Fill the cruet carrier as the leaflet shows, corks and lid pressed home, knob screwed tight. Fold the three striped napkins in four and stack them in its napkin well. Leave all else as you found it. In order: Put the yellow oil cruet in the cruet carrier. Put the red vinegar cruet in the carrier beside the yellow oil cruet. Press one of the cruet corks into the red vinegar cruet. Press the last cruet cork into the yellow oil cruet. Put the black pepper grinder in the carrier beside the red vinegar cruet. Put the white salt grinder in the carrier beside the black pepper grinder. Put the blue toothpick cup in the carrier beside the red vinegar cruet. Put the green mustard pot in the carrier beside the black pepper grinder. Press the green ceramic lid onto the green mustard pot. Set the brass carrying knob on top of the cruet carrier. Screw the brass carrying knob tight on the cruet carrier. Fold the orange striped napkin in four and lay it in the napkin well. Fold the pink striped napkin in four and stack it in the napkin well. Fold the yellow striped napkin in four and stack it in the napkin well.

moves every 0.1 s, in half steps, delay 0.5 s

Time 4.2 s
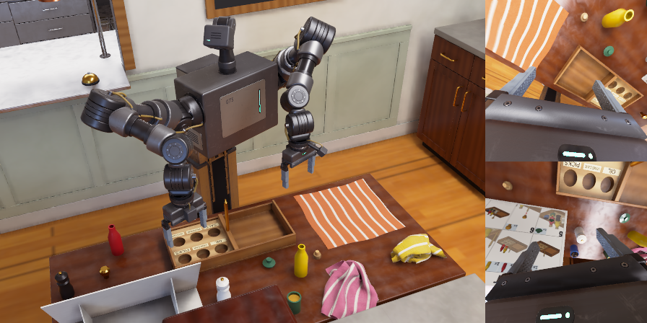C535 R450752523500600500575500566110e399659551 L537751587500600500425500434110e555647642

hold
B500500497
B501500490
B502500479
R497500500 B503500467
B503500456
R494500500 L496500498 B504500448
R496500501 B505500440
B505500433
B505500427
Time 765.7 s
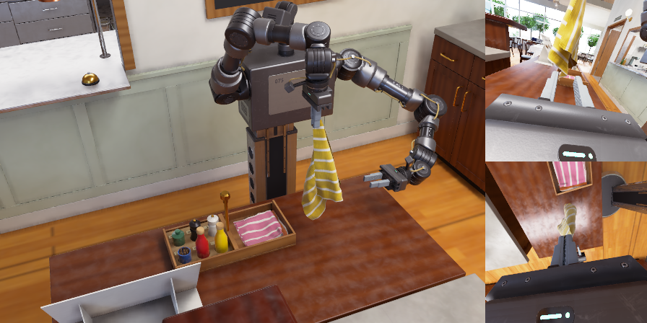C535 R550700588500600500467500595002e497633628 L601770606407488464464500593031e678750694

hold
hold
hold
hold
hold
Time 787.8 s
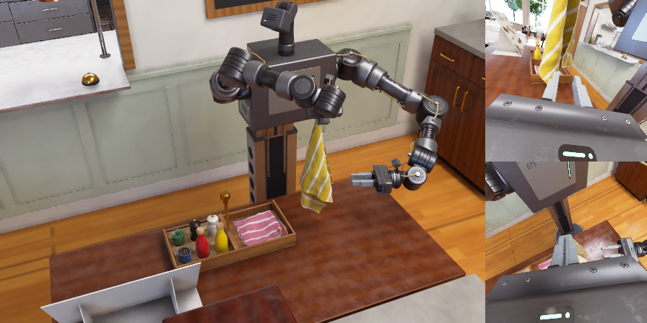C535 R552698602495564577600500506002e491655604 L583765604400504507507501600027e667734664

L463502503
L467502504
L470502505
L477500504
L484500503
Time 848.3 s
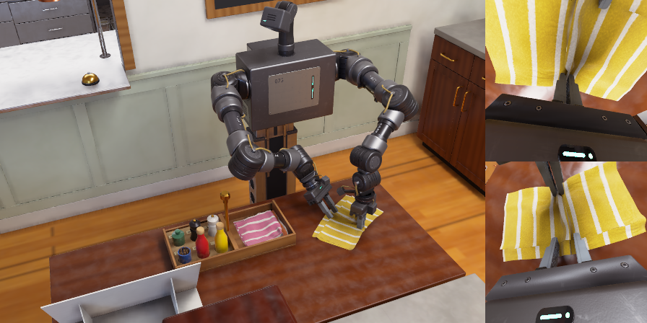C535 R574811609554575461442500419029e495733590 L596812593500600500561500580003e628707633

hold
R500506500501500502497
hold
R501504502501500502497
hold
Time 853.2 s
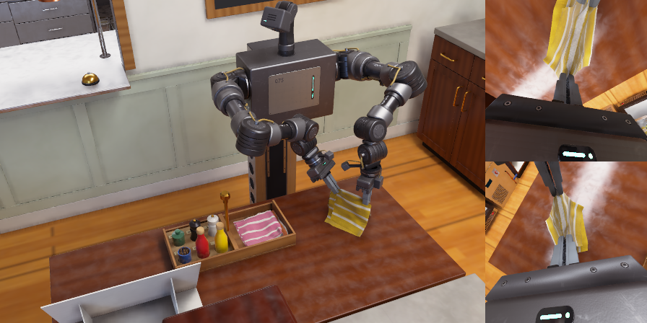C535 R576783609555575464445500417003e501708588 L599784594500600500555500584003e633687637

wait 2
R501494502500498500500 L501496502
R503486500 L504488502500498500500
R504474499500496500500 L507476502500496500500
R507464496500494500500e493466498 L508466504500494500500
R509458498498492501500 L511462504500492500500
R510456497500492500500 L513460502500492500500
R512456498500492500500 L515460503500492500500
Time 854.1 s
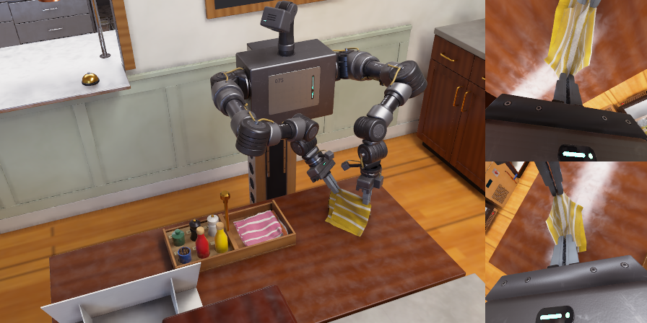C535 R576782609555576464445500416003e501707588 L599784594500600500555500584003e633686638

R512458495500494500500 L515460503500492500500
R513458497500492500500 L515460503500492500500
R513460497500492500500 L517460504500492500500
R516460497500492500500 L518458503500492500500
R516464497500494500500 L518462503500494500500
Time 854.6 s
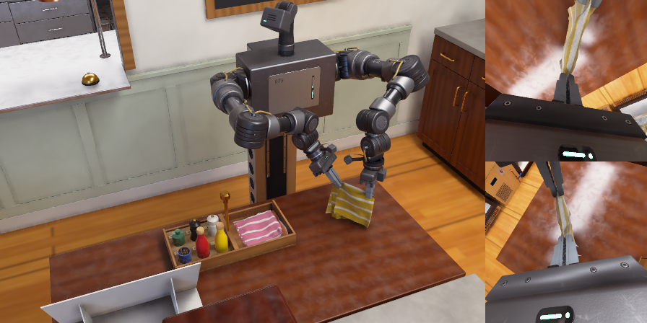C535 R578774608557576467450500414003e498699588 L601775594500600500550500586003e635681640

R513470497500494500500 L514470501500494500500
R509480498 L510480502
hold
hold
hold
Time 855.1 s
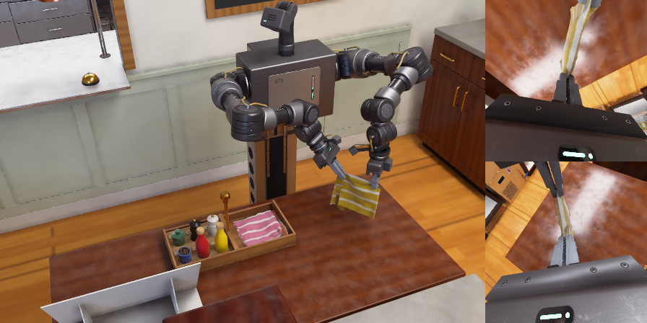C535 R581764607558576471455500411003e496693589 L605766595500600500545500589003e638675644

hold
hold
hold
hold
hold
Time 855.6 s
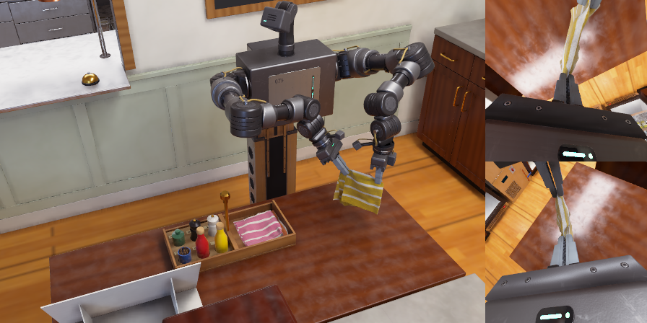C535 R582760607559576472457500410003e496692589 L607762595500600500543500590003e639674645

hold
hold
hold
hold
hold
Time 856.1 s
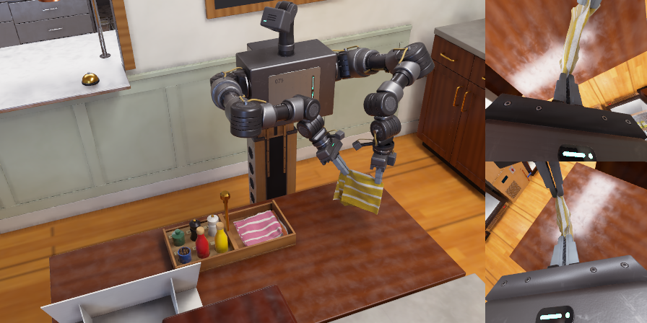C535 R582761607559576472457500410003e496692589 L607762595500600500543500590003e639674645

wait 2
B500500497
B500500488
B501500476
L497500497 B501500463
R495500497 L495500497 B501500453
B501500443
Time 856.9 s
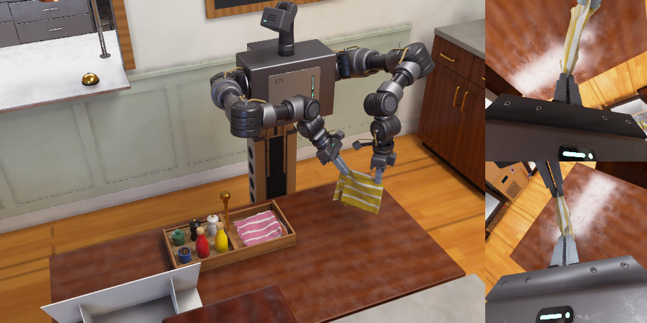C535 R582761607559576472457500410003e496692589 L607762595500600500543500590003e638674645

R496498501 L496498501 B502500436
L497498500 B502500429
R498498501 B502500424
B502500421
B502500419
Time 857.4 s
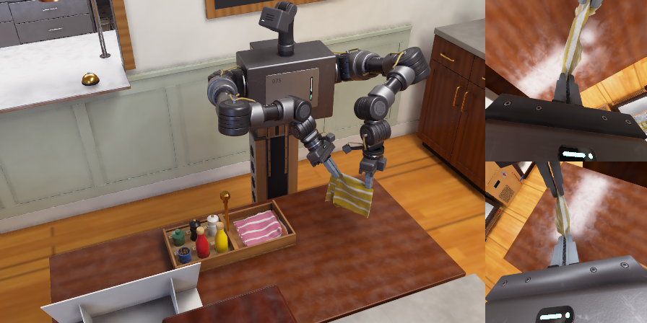C535 R569761601555576465447500416003e478692595 L592763586500600500553500585003e627674630

B502500420
B502500422
B502500427
B502500433
B502500441
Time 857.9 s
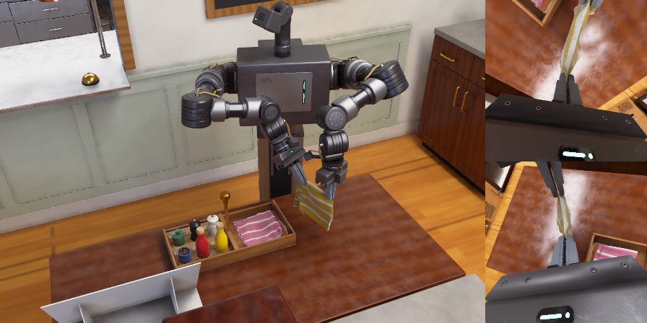C535 R536760594544576452426500433003e446692613 L554762573500600500574500567003e599674606

B502500451
R503500500 L503500500 B501500461
L504500499 B501500473
R504500499 B500500485
L507500499
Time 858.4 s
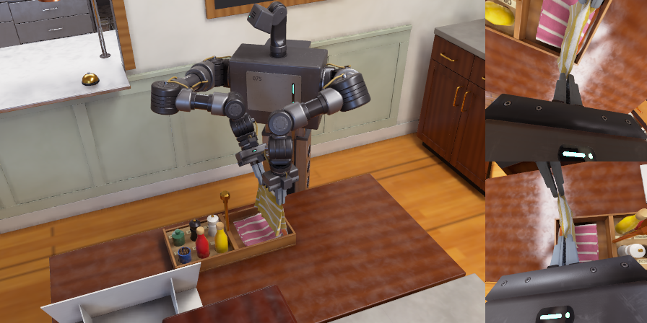C535 R503760596529576442411500455003e422692637 L515762571500600500589500545003e568674591

R504500499
hold
hold
hold
hold
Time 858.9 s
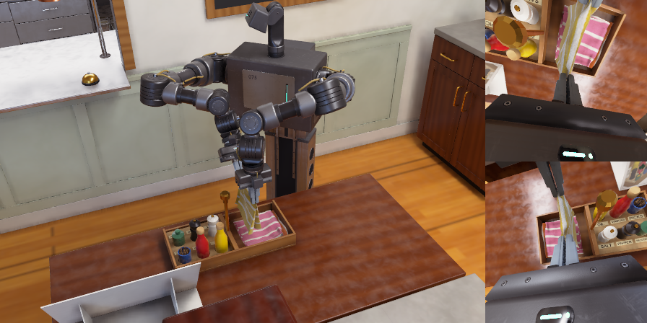C535 R490760599523576439406500465003e416692646 L500762573500600500594500535003e557674587

hold
hold
hold
hold
hold
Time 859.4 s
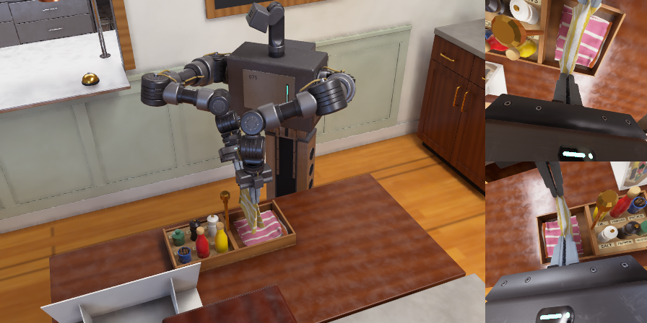C535 R491760599523576439406500465003e416692646 L500763573500600500593500535003e558674587

hold
hold
hold
hold
hold
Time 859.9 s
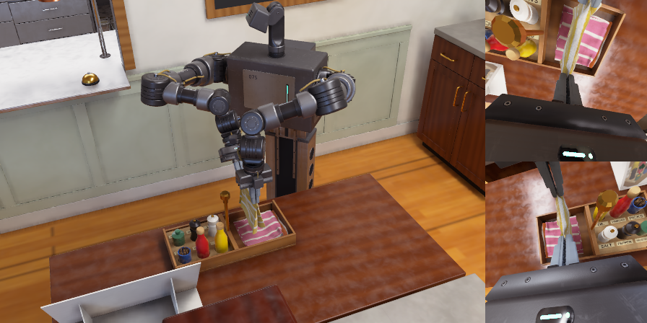C535 R491760599523576439406500465003e416692646 L501763573500600500593500535003e558674587

hold
hold
hold
hold
hold
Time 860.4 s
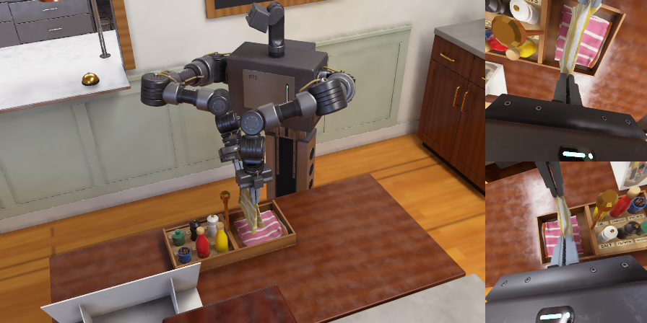C535 R491760599523576439406500465003e416692646 L501763573500600500593500535003e558674587

hold
hold
R499500498498500501500 L499498498498500501500
R497500497495500504500 L497498497495500504500
R492500494492500509500 L492496494492502509500
